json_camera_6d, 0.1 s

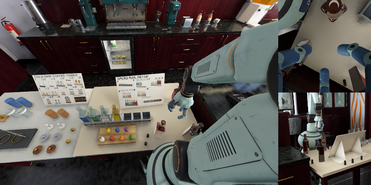R 224 114 552, -1 73 69, -8 -68 73, 49, tips 0 -33 147, 28 16 146, -28 16 147. Base. Camera 1552, 0 -63 -77
{"arm": {"position": [0.224, 0.114, 0.552], "rotation": [-0.997, 0.049, -0.067, -0.083, -0.683, 0.725], "gripper": 0.049, "thumb": [0.000, -0.033, 0.147], "index": [0.028, 0.016, 0.146], "middle": [-0.028, 0.016, 0.147]}, "base": [0.000, 0.000, 0.000]}

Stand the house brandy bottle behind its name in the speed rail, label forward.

{"arm": {"position": [0.283, 0.132, 0.545], "rotation": [-0.997, 0.057, -0.047, -0.074, -0.675, 0.734], "gripper": 0.048, "thumb": [0.000, -0.033, 0.147], "index": [0.028, 0.016, 0.146], "middle": [-0.028, 0.016, 0.147]}, "base": [0.000, 0.000, 0.000]}
